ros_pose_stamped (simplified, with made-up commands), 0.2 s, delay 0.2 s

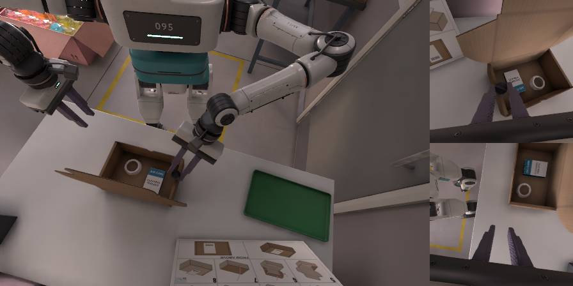R 347 -235 962, 3 13 -99, 96 -28 -1, 30. L 506 35 916, 35 -43 -83, -46 -85 25, 27. Base. Camera 682 66 1548, -40 13 -91, 5 99 12
right_pose: {position: {x: 0.3472, y: -0.2346, z: 0.9623}, orientation: {x: -0.799, y: -0.598, z: -0.050, w: 0.043}}
right_gripper: {position: 0.0303}
left_pose: {position: {x: 0.5055, y: 0.0352, z: 0.9159}, orientation: {x: 0.936, y: -0.202, z: 0.226, w: 0.181}}
left_gripper: {position: 0.0274}
base: {forward: 0.0000, left: 0.0000, turn_left: 0.000}

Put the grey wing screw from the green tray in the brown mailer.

right_pose: {position: {x: 0.3469, y: -0.2345, z: 0.9620}, orientation: {x: -0.799, y: -0.598, z: -0.051, w: 0.044}}
left_pose: {position: {x: 0.5034, y: -0.0785, z: 0.9173}, orientation: {x: 0.956, y: -0.168, z: 0.214, w: 0.107}}
left_gripper: {position: 0.0248}
